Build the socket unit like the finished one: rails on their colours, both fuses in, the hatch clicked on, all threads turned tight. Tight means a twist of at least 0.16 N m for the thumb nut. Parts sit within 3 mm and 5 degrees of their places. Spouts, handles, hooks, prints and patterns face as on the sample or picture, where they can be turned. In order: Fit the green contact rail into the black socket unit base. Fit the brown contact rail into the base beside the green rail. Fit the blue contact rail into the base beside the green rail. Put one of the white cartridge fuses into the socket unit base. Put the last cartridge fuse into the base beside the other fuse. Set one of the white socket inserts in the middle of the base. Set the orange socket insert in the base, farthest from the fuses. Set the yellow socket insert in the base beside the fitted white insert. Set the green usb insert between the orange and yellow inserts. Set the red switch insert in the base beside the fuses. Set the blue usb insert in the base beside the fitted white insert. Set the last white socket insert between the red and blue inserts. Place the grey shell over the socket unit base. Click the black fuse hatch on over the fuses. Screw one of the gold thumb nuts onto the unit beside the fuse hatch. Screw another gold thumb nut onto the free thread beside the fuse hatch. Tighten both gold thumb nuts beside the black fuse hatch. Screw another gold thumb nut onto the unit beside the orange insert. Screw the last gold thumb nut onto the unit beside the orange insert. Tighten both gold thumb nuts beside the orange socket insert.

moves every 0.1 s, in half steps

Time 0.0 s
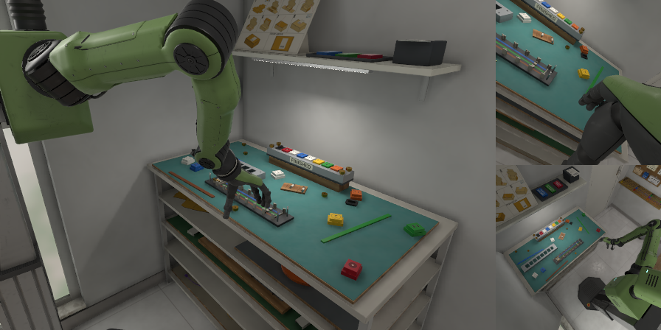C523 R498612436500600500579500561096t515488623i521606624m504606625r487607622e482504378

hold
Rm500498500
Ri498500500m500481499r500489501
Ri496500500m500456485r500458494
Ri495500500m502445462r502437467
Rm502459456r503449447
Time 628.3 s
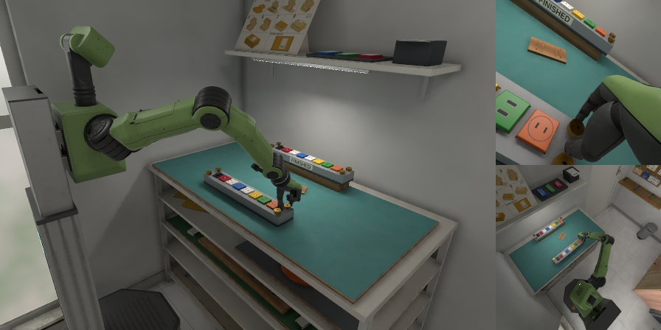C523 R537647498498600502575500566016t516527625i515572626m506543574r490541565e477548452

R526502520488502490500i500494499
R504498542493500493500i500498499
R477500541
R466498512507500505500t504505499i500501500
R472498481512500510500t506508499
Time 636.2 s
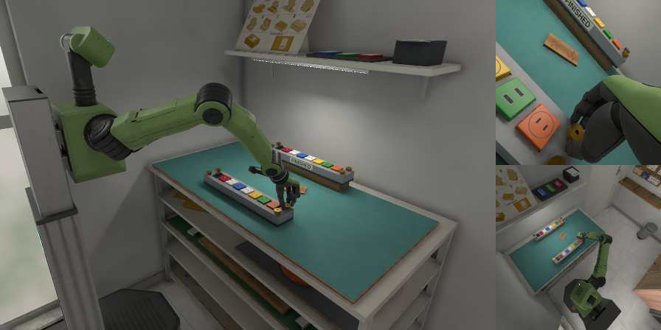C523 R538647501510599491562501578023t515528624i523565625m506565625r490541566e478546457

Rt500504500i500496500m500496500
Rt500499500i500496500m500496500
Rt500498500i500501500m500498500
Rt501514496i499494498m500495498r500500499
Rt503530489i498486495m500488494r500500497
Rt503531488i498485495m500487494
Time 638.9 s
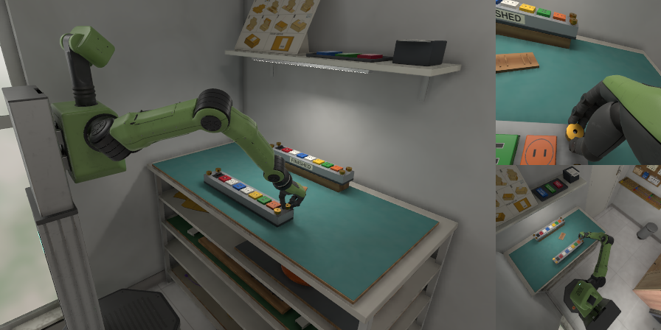C523 R538647500486596524594505533015t511531624i525560625m509562624r490543556e478549452

hold
Rt511529488i496486495m498486494
Rt503510497i498494498m504499500
Rt498498500i500499499m506508503
R499498506t497497500i500500499m504509503
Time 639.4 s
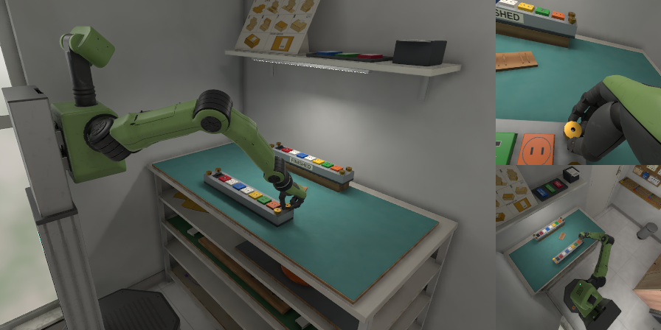C523 R538647499486596525594505533016t513530624i526563625m507558622r490543556e478549452

Rt497496500i500501500m503510503
Rt499496500i500503500m502508502
Rt502495500i499505500m500507501r500498505
Rt503497501m498507501r500497506
Rt503499501i498502500m498506501r500498508
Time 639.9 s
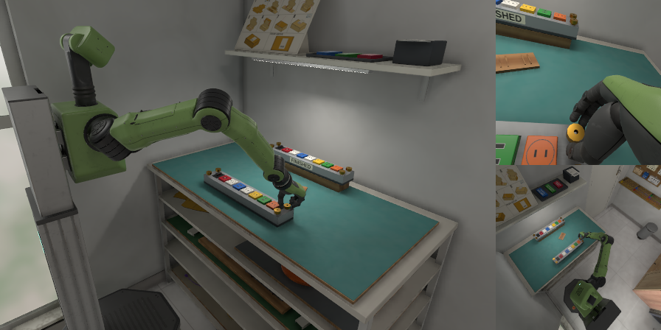C523 R538647500486596524594505533029t513524624i525568625m508569624r490540561e478549452

Rm497505501r500500506
Rr500500504
Rt501501500m498504502
hold
Rm499503502
hold
R502504498498498500500
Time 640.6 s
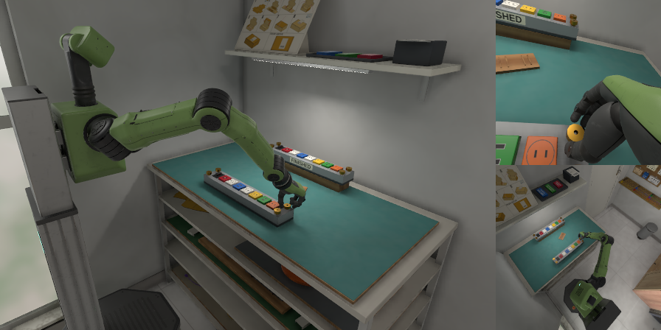C523 R538647500486596524594505533029t515525624i524568625m505570625r490540566e478549452

R500502500493488495500
R500502502486478490500
R499502504483472487500m500503502
R499500506483470485500
R497500505483470485500m501498500
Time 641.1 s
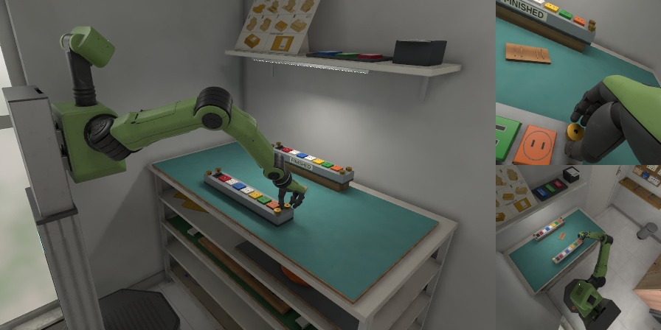C523 R538647500492599511586501551031t515525624i524568625m505573627r490540566e478548454

R496498503483470485500m501496499
R496498503483470487500m501496498
R497500505483470487500
R497500505483472485500
R496502503485474486500
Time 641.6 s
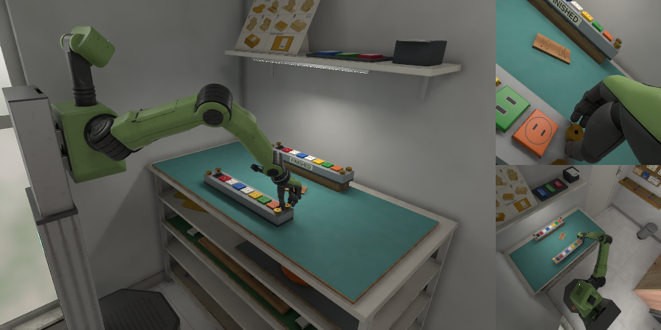C523 R538647501505600494569501573028t515525624i524568625m506569625r490540566e478546457

R498500500490484492500
hold
hold
Rt503507500i497493500m498492500
Rt505525495i497484495m498485493
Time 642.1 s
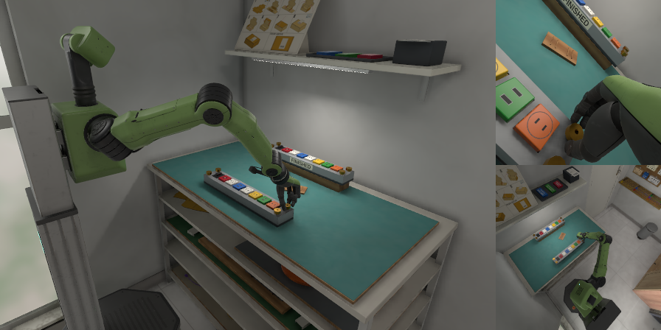C523 R538647500509599491563501577022t516528625i522565626m505564625r490540566e478546457

Rt505527493i498484495m499485493
Rt505533488i499484494m500486492
Rt505534485i500484494m501486491
hold
hold
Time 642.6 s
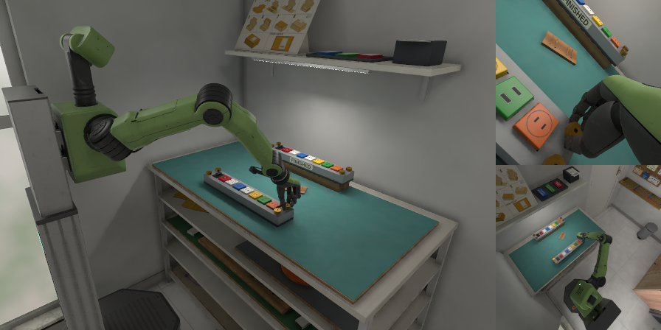C523 R538647500509599491563501577015t519531625i525563625m505559621r490540566e478546457

Rt504533486
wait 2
R499500504507512507500
R498500502514526512500
R498500502517530515500
R498500502517530515500
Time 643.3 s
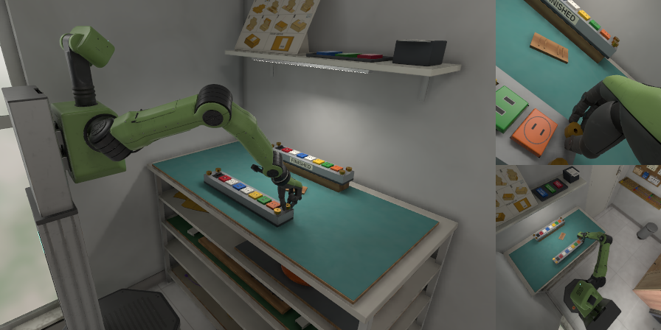C523 R538647500501600498574500567015t517531625i525563625m505559621r490540566e478547456

R500500502517530515500
R500500500517530515500
R500500500517532515500
R500500500517532515500
R500500500517530515500
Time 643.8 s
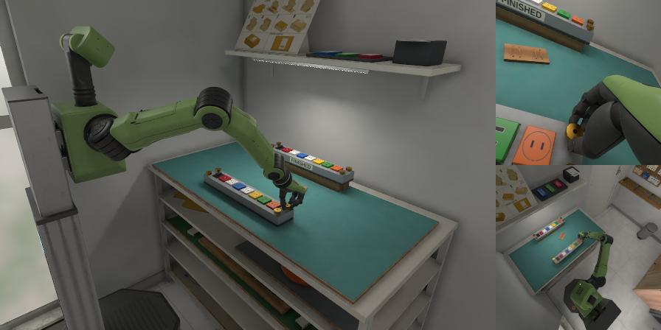C523 R538647500490598515589502545015t512531625i525561624m506560621r490540566e478548454

R500500500517528515500
R498500502510518510500
hold
hold
R499500504500502500500t510525491i498490496m499488494
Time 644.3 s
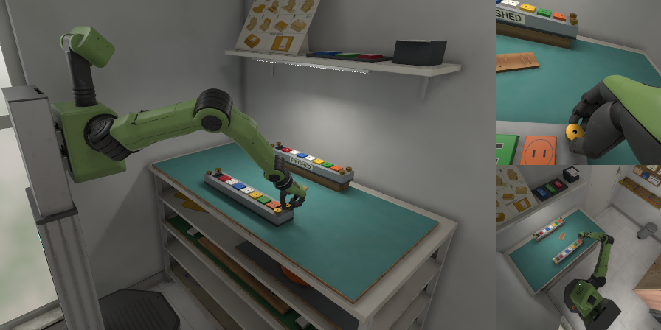C523 R538647500486596524594506533015t510531625i525561624m506561621r490540566e478549452

Rt504509498i499497499m500496498
Rt500499500i500501500m500501500
R498500502t500498500i500502500m501502500
Rt501497500i500504500m500504501
Rt501497500i500504500m500505501
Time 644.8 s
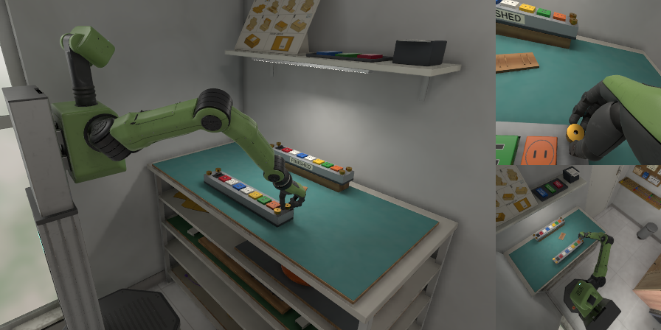C523 R538647500486596524594505533020t509528625i525563624m506563621r490540566e478549453

hold
Rt501498500i500501500m500501500
R498500500500498500500t503497500i500501501m500500502
R498498502493488495500t504499500i499502501m500500503
R497498505486476488500m500501503
